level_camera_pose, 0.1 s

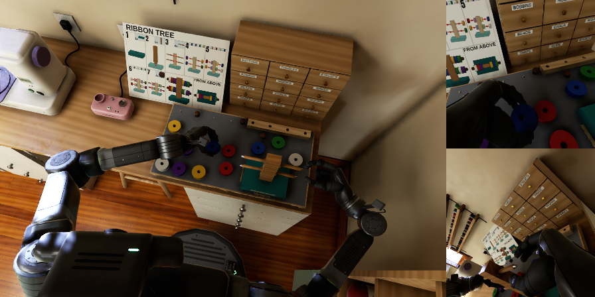R 262 845 276, -97 2 25, 25 7 96, 28, tips 15 25 125, 24 69 126, 7 68 125, -10 40 66, -21 39 59. L -39 964 413, 47 87 -15, -16 -8 -98, 42, tips 15 -18 124, 24 -74 125, 6 -75 125, -10 -41 57, -21 -41 52. Base. Camera 1059, 0 92 39, 100 0 0
R565711319403502525525507596028t500500500i500500500m500500500r500500500l500500500 L490741353547587485484492402042t500500500i500500500m500500500r500500500l500500500 B500500500

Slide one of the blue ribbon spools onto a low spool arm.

L491739350562576481485488402027t503471492i498515497m501514496r499499500l500500499
